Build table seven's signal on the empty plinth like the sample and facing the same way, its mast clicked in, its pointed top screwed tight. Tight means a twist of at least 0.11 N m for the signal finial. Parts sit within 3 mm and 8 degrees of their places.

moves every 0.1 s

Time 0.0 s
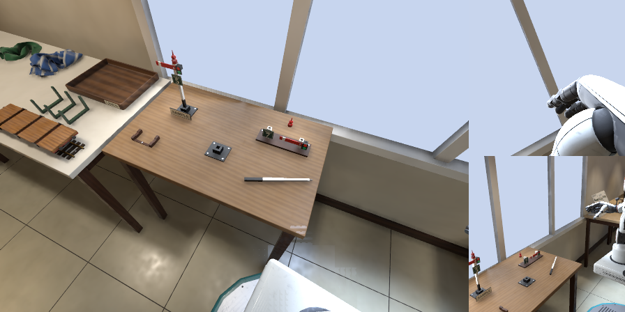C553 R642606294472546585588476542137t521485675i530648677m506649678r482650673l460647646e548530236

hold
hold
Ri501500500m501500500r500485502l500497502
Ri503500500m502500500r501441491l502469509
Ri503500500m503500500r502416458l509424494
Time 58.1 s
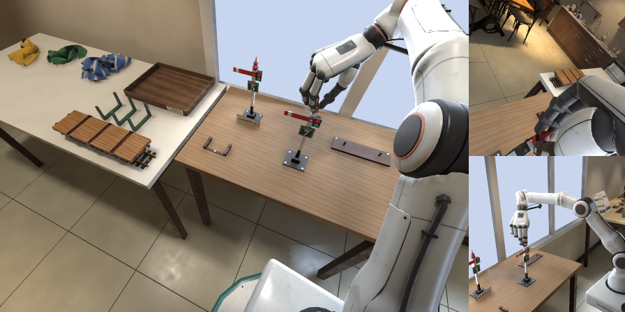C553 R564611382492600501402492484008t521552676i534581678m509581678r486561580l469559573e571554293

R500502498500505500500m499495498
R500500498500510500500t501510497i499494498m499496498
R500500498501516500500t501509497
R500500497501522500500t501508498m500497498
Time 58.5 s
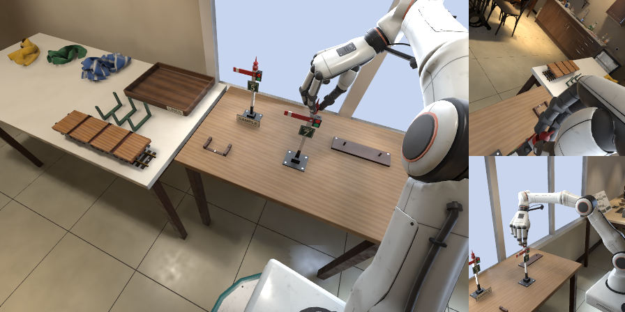C553 R564612382492600501400492499008t521552677i534581678m508580678r486561580l469559573e570550288

R500499497501526500500
R501498497501527500500
R501498497502527500500
R500499497502528500500
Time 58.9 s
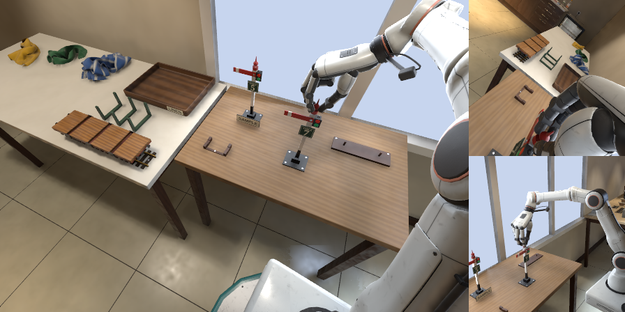C553 R565613382493600503406493533008t521552677i534581678m509581678r486561580l469559573e567540275

R499499497502528500500
R499499497502529499500
R499500497502531499500
R499500497502533499500
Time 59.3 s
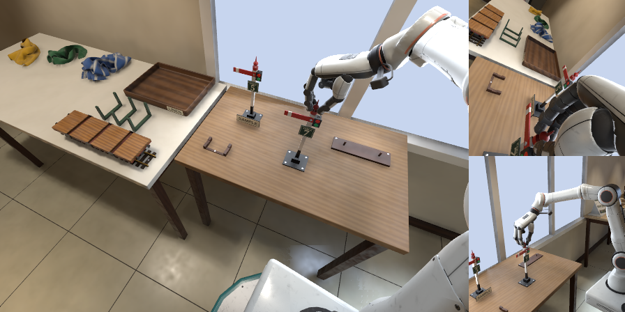C553 R564613382496600506434493574008t521552677i534581678m509581678r486561580l469559573e561534260

R499500497501532499500
R499500498501528499500
R499500498501525499500
R499500498501523499500
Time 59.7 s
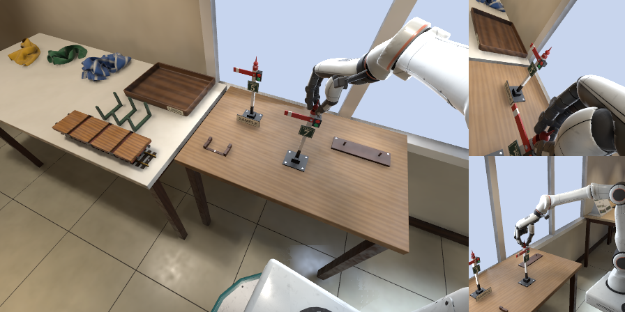C553 R564613382499600507472493596008t521552677i534581678m509581678r486561580l469559573e556531248

R499500499501522499500
R500500499501520499500
R500500499501514499500
hold
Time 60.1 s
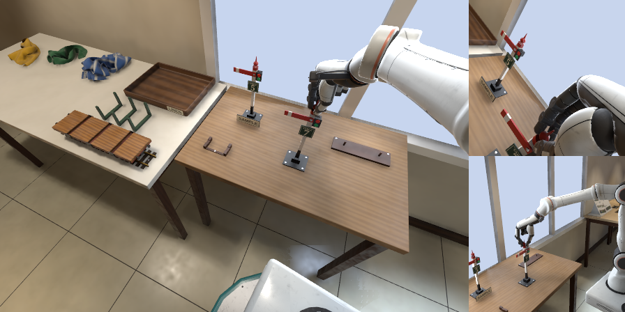C553 R564613382501600508500492600008t521552677i534581678m509581678r486561580l469559573e554530243

R500500499500501499500
Rt503508497m500497499
hold
hold
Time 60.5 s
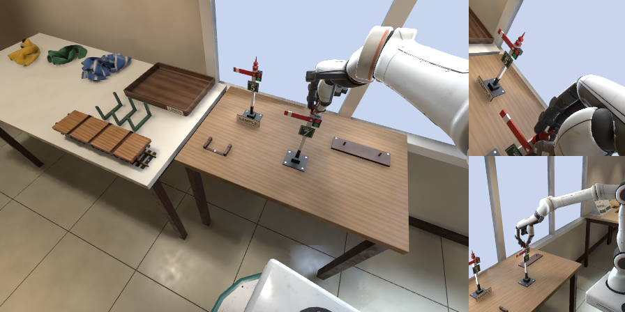C553 R564613382502600508501492600008t521552676i534581678m509581678r486561580l469559573e554530243

R501500499t501504499i499497499m500499499
R501500499500499500500t500500501i500501500m500501500
Rt500499500
R501500499500498500500t500499500i500502500m500502500
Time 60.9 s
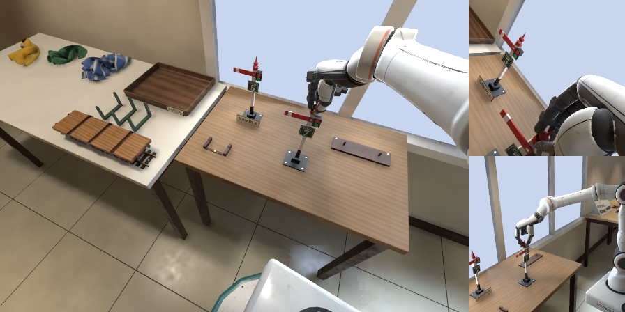C553 R564613382502600508500492600010t521551677i535582678m509581678r486561580l469559573e554530243

R501500499499497500500t500498500i500502500m500503500
R501500500498495500500t500497500i500503500m500504500
R501499500497489500500t500491500i500509500m500508500r500497504l501498503
R501498501496482500500t500490500i500510500m500508500r500496505l501496505
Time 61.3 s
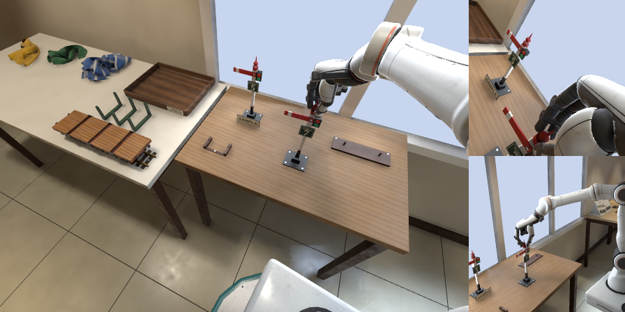C553 R564613382502600505491495599018t521547677i535587678m509586678r486560581l469559573e554530246

R501498501494476499500t500494500i499507500r500497509l501498507
R500498501493472499500i499501500m500502500r500499507l500499504
R500498501492468498500t501500500r500500506l500500503
R499498501492465497500r500500503l500500502
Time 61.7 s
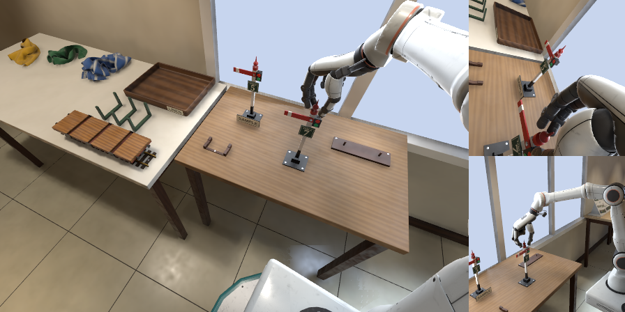C553 R564613382505600496451506587030t521541677i534592678m509592678r486557590l469556580e558533258

R499499501492465496500i500499500r500500503l501500502
R498499501492464494500r500500503l501500502
R498498500493464493500l501500503
R497498499494465493500
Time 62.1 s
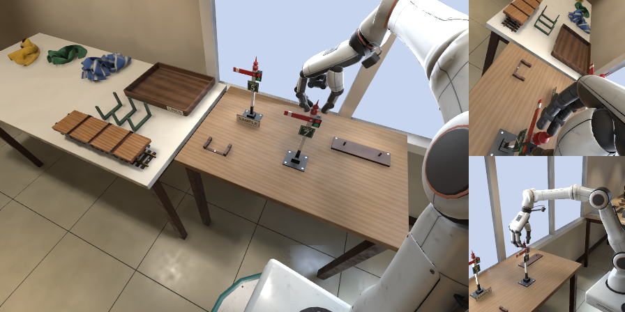C553 R564613382518598493414520548030t521541677i534592678m509592678r486557594l470556583e561539274

R497499498495465492500l500500502
R497499497496465491500
R497499496497464491500
R497499496499465491500
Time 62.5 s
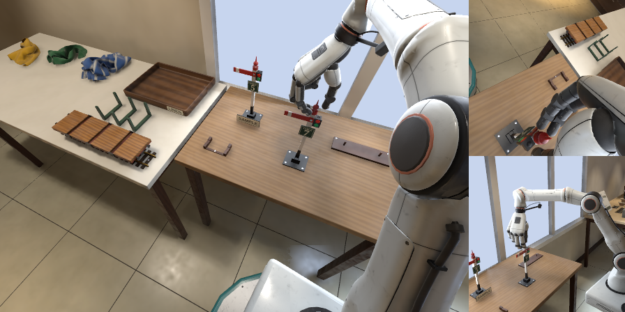C553 R563613382533595503406533497030t521541677i534591678m509592678r486557594l470556585e560545283

R498499496500469491500
R499498495500475493500
R500499496499485496500
R500499498
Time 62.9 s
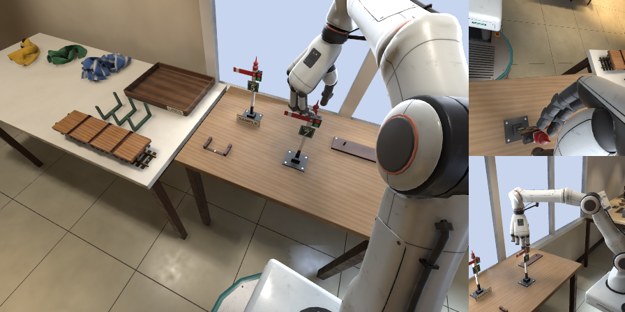C553 R563613382538591518417542463030t521541677i534591678m509592678r486557594l470556585e557545284

hold
hold
Rt500501500i500498500m500499500
R501499499500502499500t500507500i500492500m500494500
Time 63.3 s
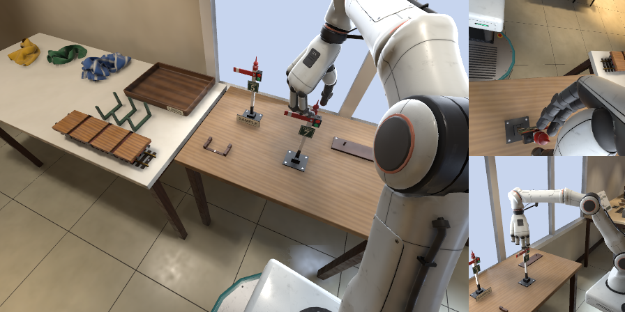C553 R563613382538591517417542463029t521541677i534591678m509592678r486557594l470556585e557545284

R501499499500504499500t500511500i500494500m500489500
R500499499500506500500t500505500i500494500m500495500
R501499500501513500500t500505500i500500499m500501500
R502499501501523500500t500506498i499496499m500496498r500500499
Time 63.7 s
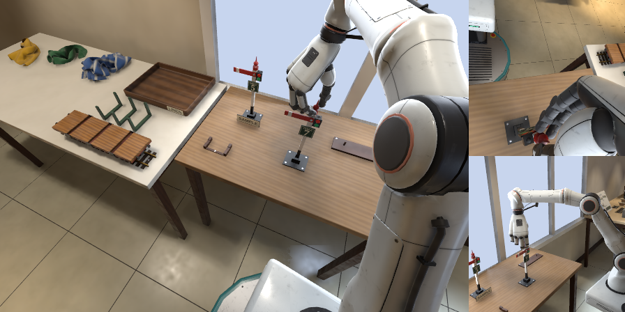C553 R563613382540591512413542473017t521548677i534585678m509587679r486557594l470556585e557545285

R501499502500533500500t501516495i498491497m500490496r500500496l501500497
R501499503500541500500t503524491i498486496m499484494
R502499503501544500500t503526490i498487495m499483493r500500496l501501496
R503499502502546499500t503527490i498489496m499482492r500500496l501501496
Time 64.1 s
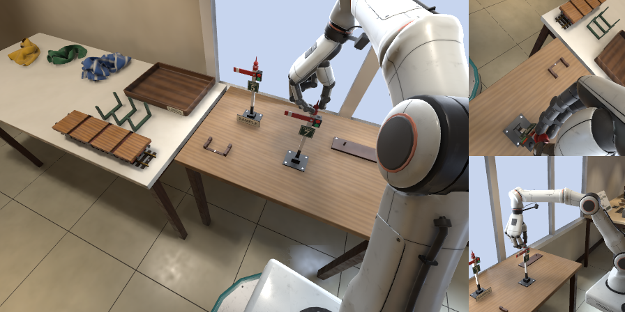C553 R563613382540591486413542525013t521550676i533580677m509588679r486557590l470556581e558545284

R504499502502545499500t503526490i498491497r500500496
R505499502502545499500r500501496l500501497
R505499501501545498500t503525491r499501496l500501497
R505499500501546498500
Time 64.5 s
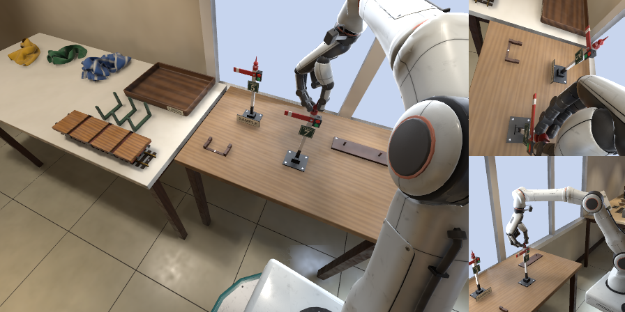C553 R563613383522591464449542575013t521550676i533580677m509588679r486558585l470558577e558543281

R506499499501546498500t503524491i498492497r499501496l500501497
R506499499500544498500t503523492m499483493l500501497
R506499498500544498500r500501497l500501497
R506500497500546498500i498493498r500502498
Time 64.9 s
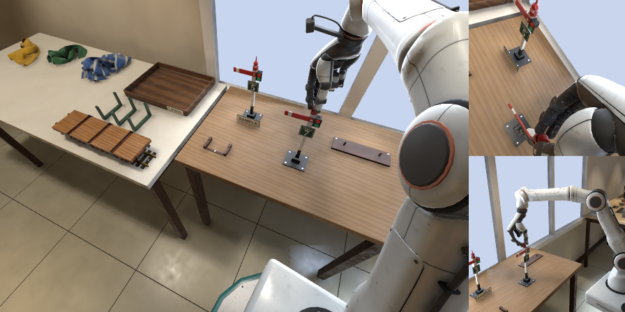C553 R564612383494591458509542590013t522550676i533580677m508587679r486559581l469559573e558540276

R505499496499546498500
R504500495499546499500t501521493m500486494r500502499
R504500495499546499500m500487494
R503500494498548499500t501520493i499494498m500488494
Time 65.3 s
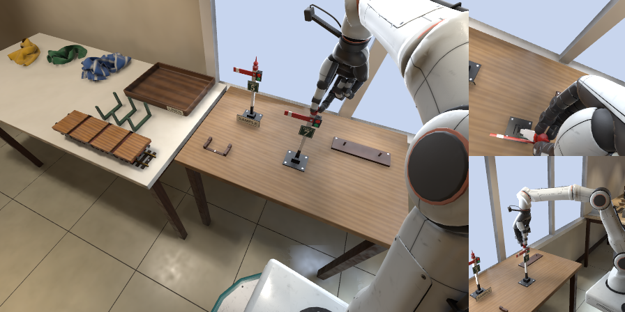C553 R564612383470591470560542568012t522550676i533581677m508585679r486560580l469559572e556538272

R502500494498550500500t501519493
R501500493498551500500i499495498m500489495
R500500493498553500500
R499500494498553501500t500519493
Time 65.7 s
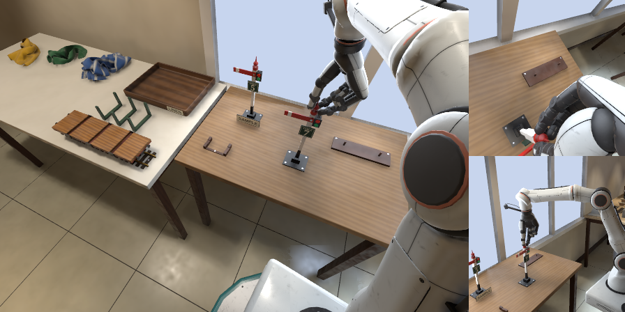C553 R564613382458591504591542496012t522550676i534580677m508585678r486561580l469559572e555538272

R498500494498554501500t500521493i498494498m500489495
R497500494499555501500
R497499495499555501500t501522492m500488495
R496500496499553502500
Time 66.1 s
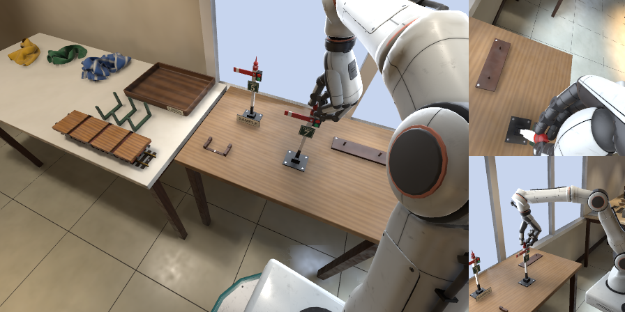C553 R564613382475591534558542430012t522550676i533580677m508585678r486561580l469559572e554540276

R496500498500553502500
R495499499500553502500
R496499499501548502500
R497500500501540501500
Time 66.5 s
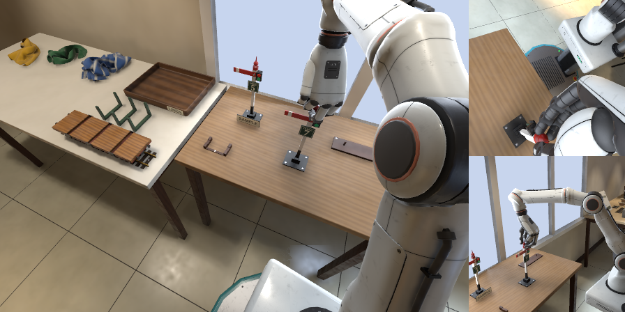C553 R564613381506591541490542410012t522550676i533580677m508585678r486561580l469559572e555543281

R498500500501527501500
R500499500501513502500
hold
Rt500522493
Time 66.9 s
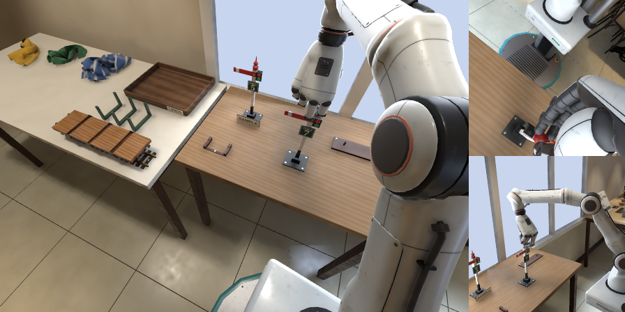C553 R563613381515591538467541415011t522550676i533580677m508585678r486561580l469559572e555544283

R501499499502499500500
hold
hold
Rt500512496i499497499m501493497
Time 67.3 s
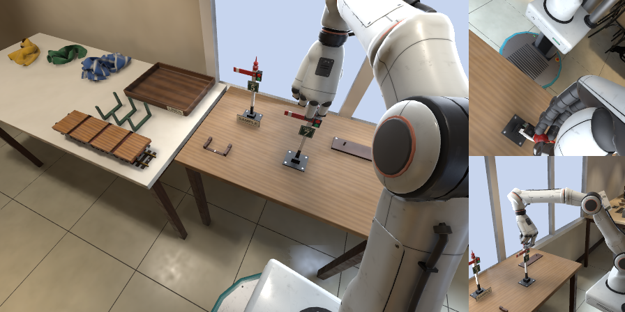C553 R563613381515591539467541415011t521550677i533580677m508585678r486561580l469559572e555544283

R501500499501498500500t500501500i500499500m500499500
R501500499501497500500t500499500i500501500m500501500
R501500499501495500500t500499500i500502500m500502500
R502500499501487500500t500498500i500503500m500503500
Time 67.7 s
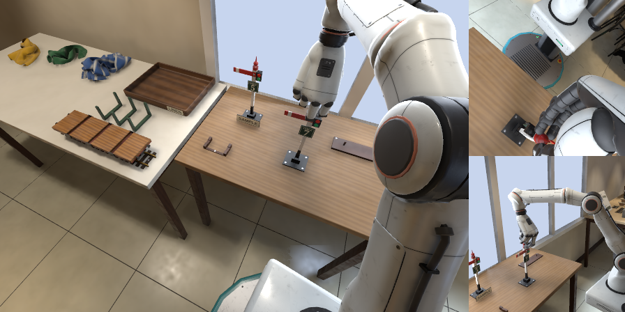C553 R564613381512591540473542413015t521548677i533581677m508586678r486561580l469559572e555544282

R503499499501477500500i500504500m500503500
R504499499500464500500t500493500i500510501m500507500r500498503l500499502
R505499499500453499500t500494500i500511501m501504500r500497509l501497508
R505499500500448499500i500508501r500499507l500499506
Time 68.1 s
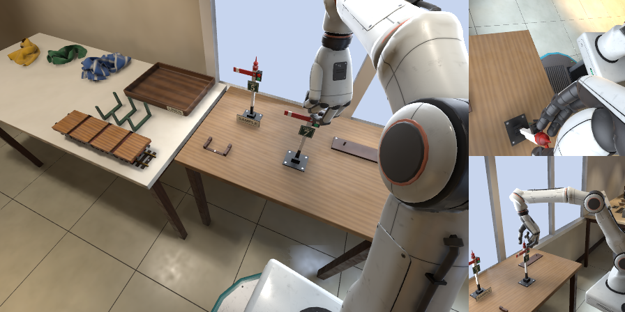C553 R564613382487590541527543414029t521541677i533592678m508592678r486558586l469557577e555542279

R505498501500446500500t500499500i500502500r500499504l500499503
R504498502500446500500i500499500r500500503l500500502
R504499502500446499500
R503499503501446499500i500499500r500500503l501500502
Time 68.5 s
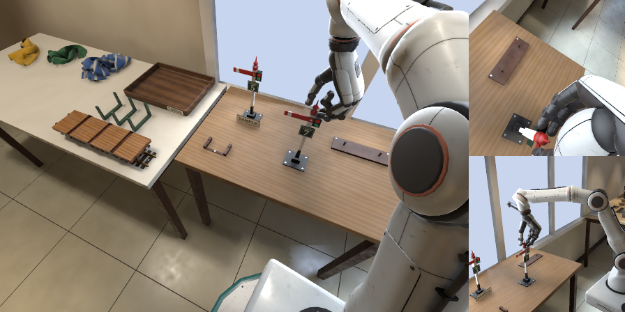C553 R564613382461590517582543461030t521541677i533592678m508592678r486558590l469557580e555539275

R502498504501445500500r500500503l501500502
R501498505501446500500r500500503l501500502
R500498505502446500500r500500503l500500502
R498498504502447500500r500499502l500499502
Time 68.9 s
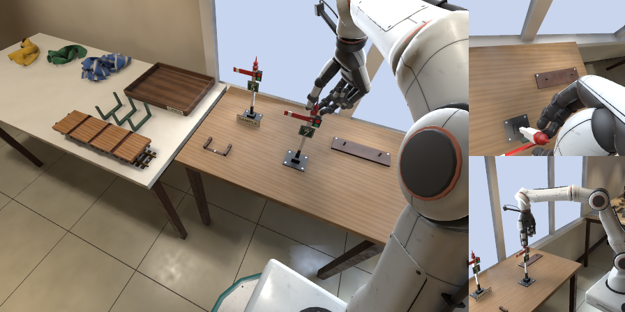C553 R564613382460590482583543535030t521541677i533592678m508592678r486558593l469556583e556539274

R498498503502451500500
R497498503502451500500l501499501
R496498502502453500500
R495498501502454501500
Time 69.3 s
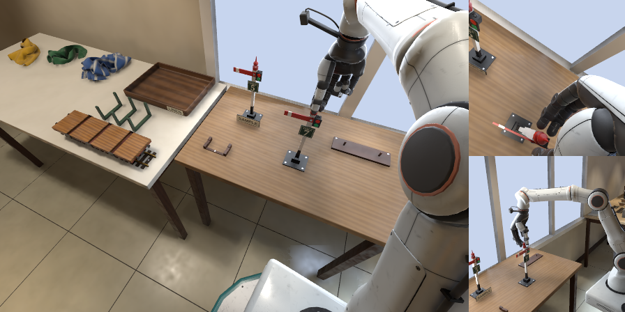C553 R564613383483590460537543582030t521541677i533592678m508592678r486557594l470555584e557539275

R495499500501454501500
R496499500501455501500
R495498499501456501500
R495498498501455502500
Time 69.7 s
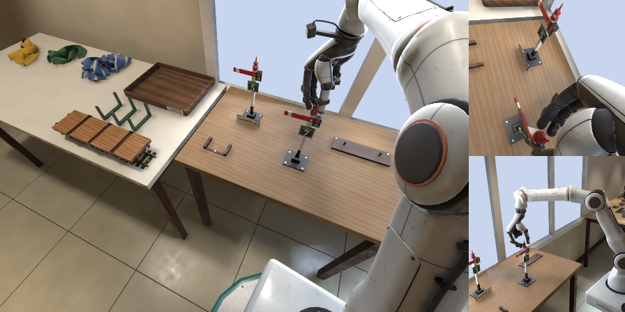C553 R563613383513590459475543587030t521541677i533592678m508592678r486557594l470555584e558541278

R495499496500455502500
R497499496500456501500
R497499495500456501500
R497498495500455501500
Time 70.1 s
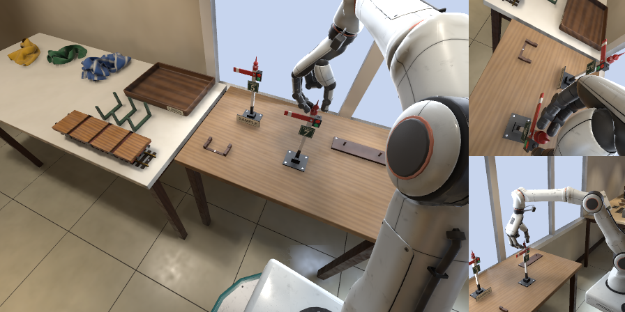C553 R563613382536591477426542552030t521541677i533592678m508592678r486557594l470555584e558543281

R498498494499455501500
R498499494499455501500
R499500494499455501500
R500499494498457500500
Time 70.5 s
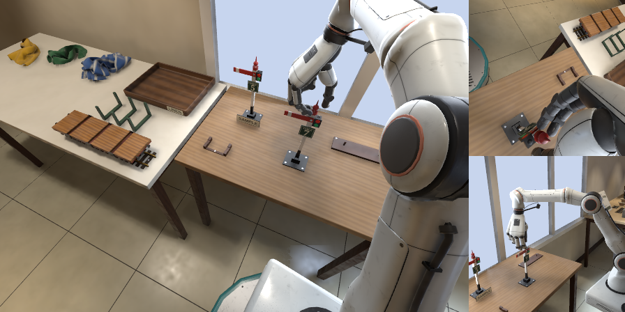C553 R563613382542591506410542492030t521541677i533592678m508592678r486557594l470555584e557544283

R500499495498463500500
R500499496499474500500
R500499498499488500500
R500498498
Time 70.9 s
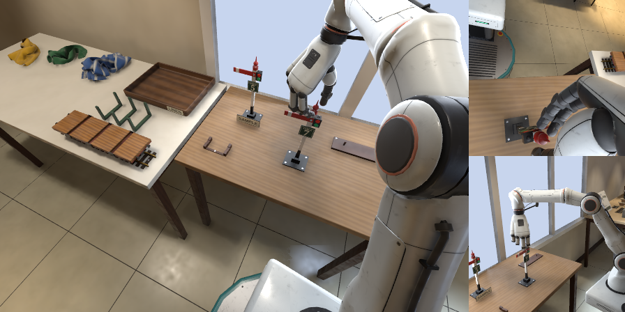C553 R563613382538591519418542462030t521541677i533592678m508592678r486557594l470555584e557544284

hold
hold
hold
R500500499500502500500t500503500i500498500m500497500
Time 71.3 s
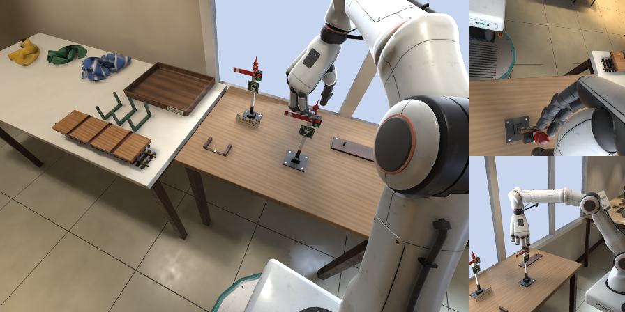C553 R563613382538591518417542463029t521541677i533592678m508592678r486557594l470555584e557545284

R501500499500503500500t500509500i500492500m500492500
R501499499500504500500t500506500i500489500m500495500
R500499499500506500500t500506500i500495500m500494500
R501499500500513500500t500501499i500499499m500498499
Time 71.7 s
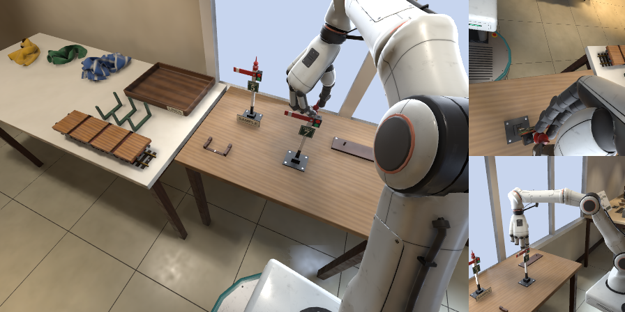C553 R563613382540591514414542470017t521547677i534585679m509586679r486557594l470555584e557545284

R501499501500522500500t501511496i499495497m500494497r500500498l500500499
R501499502500533500500t502521493i498490497m500489495r500500496l501500496
R502499503501541500500t503528490i498487496m500485493r500500496
R502499503501545499500r500500496l501501496
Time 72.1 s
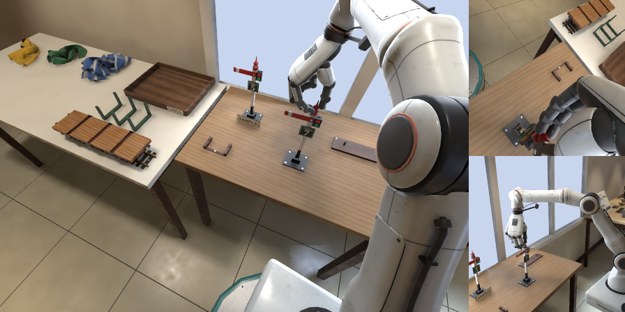C553 R563613382541591490411542518013t521550676i534581677m509587679r486557590l470555581e558545285

R503499502501546499500t503527490m499483493r500500496l501501496
R504499502501545499500r500500496
R504499501502545499500i498491497r499501496l500501497
R505499501502545498500r499501496l500501497
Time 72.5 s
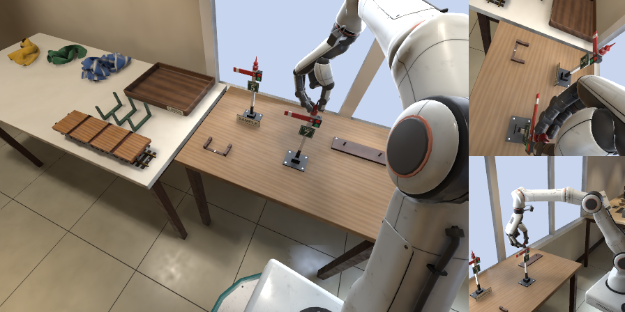C553 R563613383525591466443542570013t521550676i534581677m509587679r486557585l470557576e558543282

R505499500501546498500
R505499499500545499500t503526491i498492497m499484493r500501496l500501497
R505499499500545499500
R505499498500545498500
